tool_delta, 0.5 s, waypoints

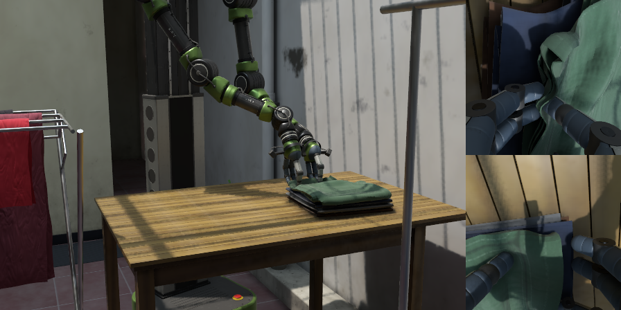R 219 455 1910, 10 99 4, -26 -1 96, 54, tips 0 -37 146, 12 34 147, -12 34 146. L 311 459 1935, 16 82 -55, 25 -57 -78, 0, tips 0 7 147, 12 -8 147, -12 -9 147. Base. Camera 1328, 0 18 98, 100 1 0

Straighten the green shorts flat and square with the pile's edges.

R500516497500500500499t500502500i500501499m500500500 L500500501500500500500t500480490i500515493m500515494 B500500500
